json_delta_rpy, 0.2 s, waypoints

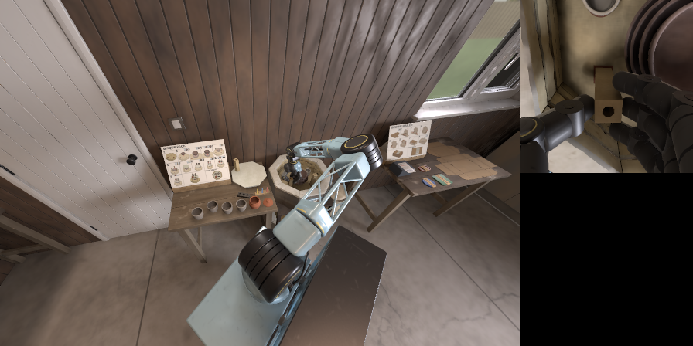R 333 -679 80, -2 -6 -100, -65 -76 5, 23, tips 0 -23 176, 30 15 177, 0 23 179, -30 15 177. Base. Head -52 46. Camera -11 139 1031, 42 -55 -72, -79 -61 0

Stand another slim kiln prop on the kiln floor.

{"arm": {"position": {"x": 0.0, "y": -0.3, "z": 0.7}, "grip": 0.05, "thumb": {"thumb_x": 0.0, "thumb_y": 7.2, "thumb_z": -2.6}, "index": {"index_x": 0.0, "index_y": -0.1, "index_z": 0.0}, "middle": {"middle_x": 0.0, "middle_y": -12.6, "middle_z": -4.0}, "ring": {"ring_x": 0.0, "ring_y": -0.1, "ring_z": 0.0}}}
